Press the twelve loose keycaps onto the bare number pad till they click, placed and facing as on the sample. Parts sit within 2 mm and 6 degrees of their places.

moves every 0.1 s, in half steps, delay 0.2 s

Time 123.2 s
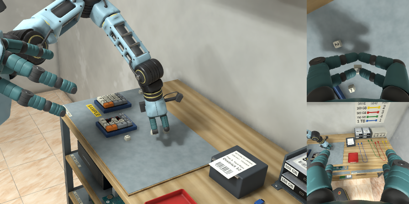C528 R461560377578548540545501411112t519434631i519566631m481566631r481434631e389595317 L512664504521598504516500401000t519507608i519493608m481489609r481511609e449566537

L449496540502432501500
L445500542501428503500
L443502541501426503500
L441502540500426500500
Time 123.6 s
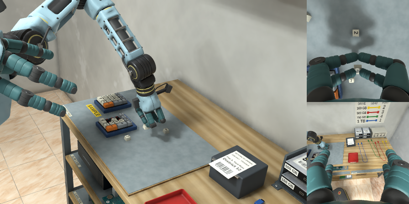C528 R461560377578548540545501411112t519434631i519566631m481566631r481434631e389595317 L505662510519598511550500413000t519507608i519493608m481489609r481511609e445560536

L440500539500426500500
L441500537500428500500
L439500536502428501500
L440502534501430503500
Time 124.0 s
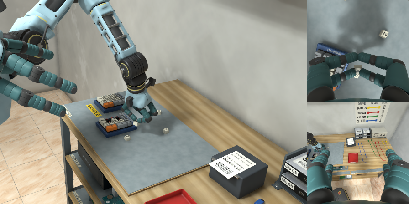C528 R462560377578548540545501411112t519434631i519566631m481566631r481434631e389595317 L495662517513598517582500443000t519507608i519493608m481489609r481511609e442555535

L441502533501430503500
L444502529500432500500e477484499
L445500528502434501500
L446500526502436501500
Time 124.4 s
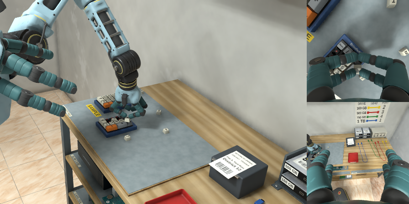C528 R461560377578548540545501411112t519434631i519566631m481566631r481434631e389595317 L485662524504598521598500481000t519507608i519493608m481489609r481511609e438551534

L446500526501438503500
L448504523500440500500
L452506521500442500500
L460508516500452500500
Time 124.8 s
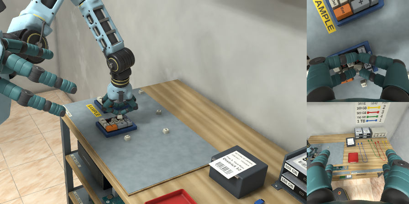C528 R461560377578548540545501411112t519434631i519566631m481566631r481434631e389595317 L476662528496598521598500520000t519507608i519493608m481489609r481511609e435548534

L469506513500466500500
L483506508500480500500
L491504503
hold
